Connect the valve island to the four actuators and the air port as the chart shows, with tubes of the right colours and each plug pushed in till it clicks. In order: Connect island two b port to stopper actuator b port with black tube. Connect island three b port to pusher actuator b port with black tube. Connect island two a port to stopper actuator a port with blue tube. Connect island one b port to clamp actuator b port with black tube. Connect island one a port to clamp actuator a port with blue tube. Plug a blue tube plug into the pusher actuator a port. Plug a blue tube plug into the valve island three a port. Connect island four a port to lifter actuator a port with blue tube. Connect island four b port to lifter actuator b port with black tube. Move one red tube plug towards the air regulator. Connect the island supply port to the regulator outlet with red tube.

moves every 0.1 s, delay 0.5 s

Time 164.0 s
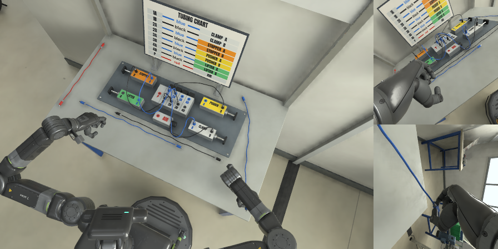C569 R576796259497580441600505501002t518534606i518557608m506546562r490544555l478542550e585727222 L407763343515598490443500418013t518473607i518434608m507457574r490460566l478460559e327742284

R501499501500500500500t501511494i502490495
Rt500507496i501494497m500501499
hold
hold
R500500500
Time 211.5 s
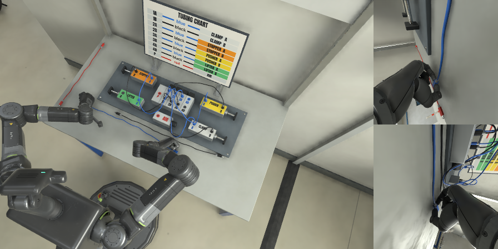C569 R493814332568561461543510590002t518534606i519557607m507544565r490541558l478541553e502734292 L358814404426561527459490409002t518466606i519443607m507456565r490458558l479459552e310756358

Rt502516491i500486492
hold
R500501499499500500500t503517490i503485491m500500499r500501499l500500499
hold
Rt503518490i503484490
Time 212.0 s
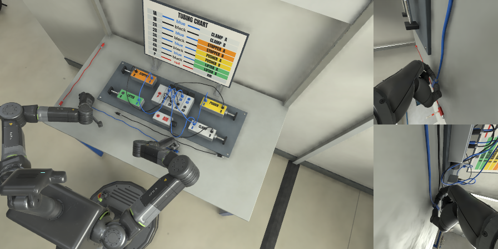C569 R493814331568562461543509590001t517535606i520557607m507544565r490542558l478541553e502734292 L358814404426561527459490409001t518465606i519443607m507455563r490457557l478458551e310756358

R500501499 L499500498500500500500
R500499499500500501500 L500497498500500499500t502484490i504516490m500500499l500500499
R499495499501500503500t502516491i503485491m500501499r500500499l500501499 L501494498499500497500t501484491
R498489501503501506500t502515491i503486491 L504487498498499494500t501485492i503514491r500500499
R497482502504501508500t502511494i502490494m500501498r500501498 L507480497497497491500t500490495i502510494e496489500
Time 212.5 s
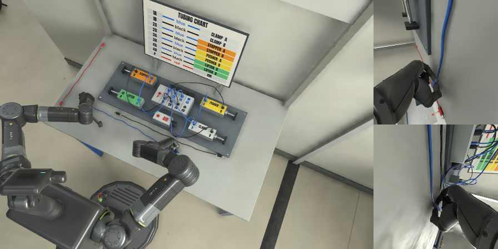C569 R493814331568561460543510590001t518535606i519557607m507544564r490543557l478541552e502734293 L358814404426561527459490409001t518465606i519443607m507455563r490457557l478458551e310756358

R498477504506502510500t501506497i501494497 L511476497498495488500t500494497i501506497
R499475507508502513500e513485479 L515474497500494486500
R500473510510502515500e514484475 L518475498501492485500
R501472511510502515500 L521475498502491485500
R502472512511502515500 L522474498503490484500
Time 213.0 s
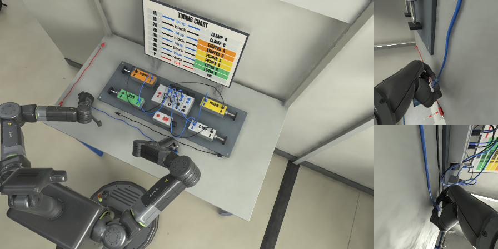C569 R492812332564566461543510590001t518535606i519557607m507545563r490543556l478542551e505732289 L359811403430567525459490409001t519465606i519443607m507455562r490457556l478458551e308754357

R503473512511502516500 L522476498503490484500
R503472512511502516500 L521475499503490484500
R503472512511502516500 L522475499503491484500
R503474514511502516500 L521475498503490484500
R505477517511502515500 L522476498503490484500
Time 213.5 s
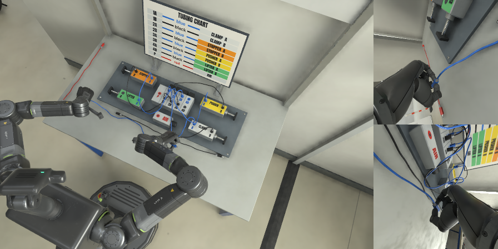C569 R491799337545585471544507590002t518534606i519557608m507545562r490544555l478542551e512725276 L369799402447583517470501405002t518465606i518443607m507455562r490457556l478458550e310750358

R508482523511502515500 L524480499503490484500
R510487529511503516500e504505495 L527484499503491484500
R513491534511503516500t501507497m500500501e502507500 L530489499503491484500e520502507
R514492537511502515500t501509496i501492495e501510504 L532492499503490484500e522502506
R514493539512502515500t501510495i501490494e500511506 L533493499504490484500
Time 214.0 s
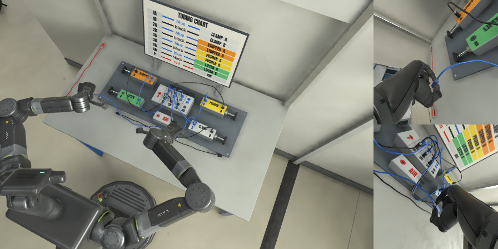C569 R492786345518598488546502589002t518534606i519557608m507546562r490544555l478542551e518725264 L381787401470594514490512401002t518465606i518443607m507455562r490457556l478458550e315749360

R514494539512502515500t501512494i502489494 L533495499504490484500t499494498
R514495538511502515500t502514493i503488493 L533496499503491483500
R514494539511502516500t502515492i503487492 L533494499503491483500
R514495539512502516500 L533495499503490484500
R513495538512503515500 L533495499503490484500e527505500
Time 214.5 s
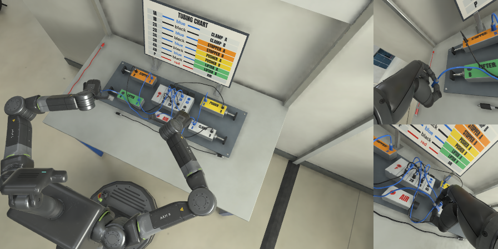C569 R497780363490599507550499587002t518534606i519557607m507545563r490544555l478542551e519729265 L398781402496599517512517402002t518465606i518443607m507455562r490457556l478458550e325751363

R512496538511503515500 L534496498503491484500
R511497537511502515500 L534495498504491483500
R508505530511501515500 L532497499503490483500
R505511524512501516500 L532497500504491483500
R502520515511501515500 L528502499505493484500
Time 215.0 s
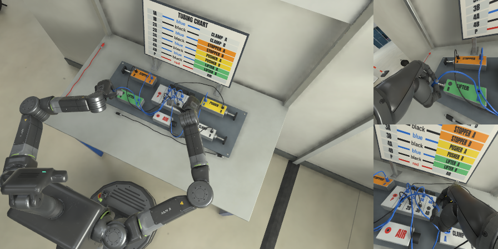C569 R504778385463589527553497584001t518535606i519557607m507546563r490544555l478542551e516737273 L416779402521595524534516407002t517466606i518443607m507455562r490457556l478458550e339755364

R498525507510500514500 L522508499506494484500e512514496
R496526502509500512500t501513493 L514518500507496484500e501519495
R496524501507500509500t501509496i502491495m500500499 L508525501509499485500e493524494
R497518501505500506500t500506498i501494497 L503528502508500487500
R497512500 L501527501507501490500t502493497i502507496
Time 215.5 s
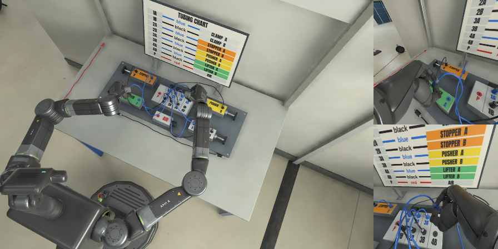C569 R508779402442568544557496582001t518535606i519557607m507546563r490544555l478542551e510751283 L435777402543583534552508415002t517466606i518443607m507455562r490457556l478458550e352760363

R498505499t500506497 L501520500505501493500
L500515499503500496500i501507496
L499507500
hold
hold
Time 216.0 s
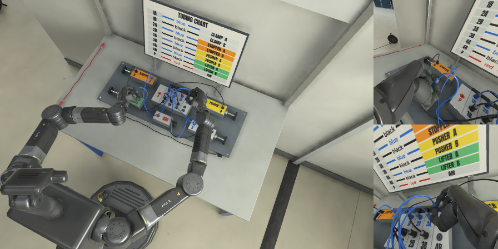C569 R507791404431552551557496582002t518534607i519557608m507546562r490544555l478542551e507765283 L442788403560565546558504418002t517466606i518443607m507455562r490457556l478458550e350772360

hold
hold
R498498500
R497498500 L497499500
hold
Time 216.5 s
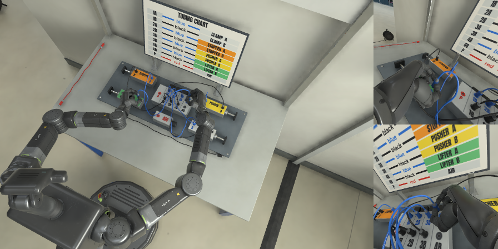C569 R507792404431552551557496582002t518534606i519557608m507545562r490544555l478542551e507765283 L443793403564560548557505418002t518466606i519443607m507455562r490457556l478458550e349775358

R498498499 L498499500
hold
hold
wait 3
R499506499501500499500 L499506499
R499513498501501497500 L499512498500501500500e499504499
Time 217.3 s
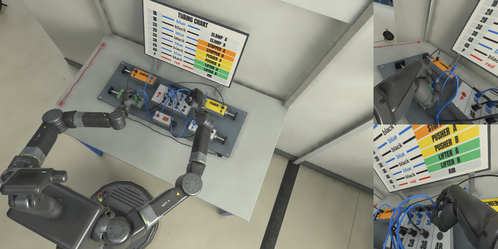C569 R507792404431552551557496582002t518534606i519557608m507545562r490544555l478542551e506765283 L442793404564560548558505418002t518466606i519443607m507455562r490457556l478458550e348775358

R498514498 L499514498e499504499
R499509499501500499500 L499510499
R499506499502500499500 L498507498501500500500
R499506499501500498500 L496506497501500502500t500492496i501508497
R500503499499500495500 L496506497499499506500t501491495i502509496
R500502499496501492500t501509496i502492496m500500501e505488501 L497505498496499508500t500489495i502510495
R500501498495501491500t501510495i502491495 L498504499496500506500t500487493i502512493
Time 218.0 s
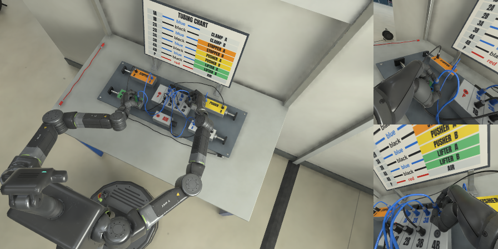C569 R507796404433553552558493581002t518534606i519557608m507545562r490544555l478542551e506768283 L442798403564560548557505418002t518465606i519443607m507455562r490457556l478458550e348777358

R501501498495501491500t501511495i502490495 L498503499498500503500t500486493i502513493
R501501498496501494500t500513494i501489494 Lt499485492i500513492
Rt500514493i502488493 L497501500i498512493
Rt500515492i502487492 Li501513492
hold
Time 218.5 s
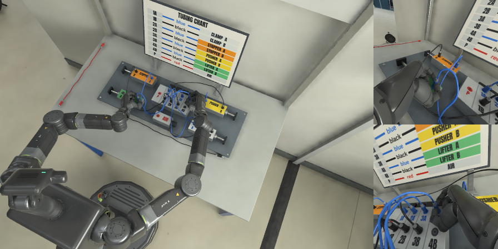C569 R507798404438559551557490581002t519534606i519557607m507545562r490544555l478542551e507765283 L441800402559566547557508418002t520466606i519443608m507455562r490457556l478458550e349776358

hold
R500502498498500496500t500519488i503483489r500499500 L498503498499500503500t501480488i504517489
R500504498498501493500t500520487i503482488 L498505498499499505500t501479487i504518488
R500506498499501494500 L498507498500499505500
R500508497500500496500 L499509498501500504500
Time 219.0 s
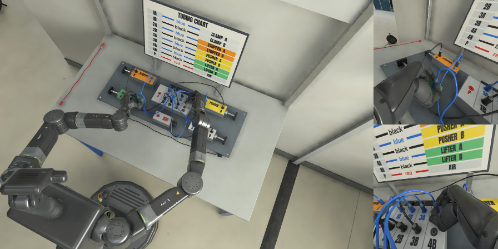C569 R507799403442565550558489581001t520535607i519557608m507546563r490544555l478542551e508763283 L441800403558567547557508418002t520466607i518443608m507455562r490457556l478458550e350776358

R500510497501500497500 L499511498502500503500
R500512497501500498500 L499512498
R500513498500500499500 L499513499501500502500
R500512498500500499500 L499512499
hold
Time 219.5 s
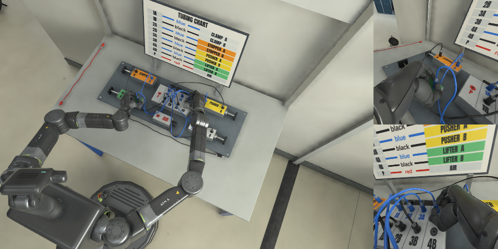C569 R507799404447569550557486581001t521535606i519557607m507546563r490543556l478542551e508761283 L441801403554569547557511419000t522464607i519443608m507455562r490457556l478458550e351775358

R500510498t497518489 L499512499499500501500
hold
hold
R499504499499500500500t498510495i502490495 L499505499t499483489i504517489m500501501r499500501l500500501e498498501
R499499499500500500500t501500500i500499500 L499499500500500500500t497493495i501507495m500501505r500501504l500501501
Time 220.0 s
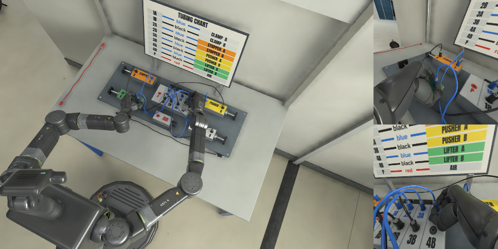C569 R507801404449569552557481580000t522536606i519557607m507546563r490543556l478542551e508763283 L441802403553569550557515419000t523464606i519443608m507455562r490457556l478458550e352776358

R498498499t500499500i500501500 L499498500t496504500i500495499m500501508r500502508l501502505
R498498499t500499500i500502500 Lt496508501i499490500m499499508r500501506l501502506
Rt500498501i500502500 Lt495509502i499490501m499500507l501501506
Rt500497500i500502500 L498499500t497507501m500501504r500500502l500500505
Rt498493501i499508500m500499504r500499504l501499503 Lt498502499i499498500r500500502l500500504
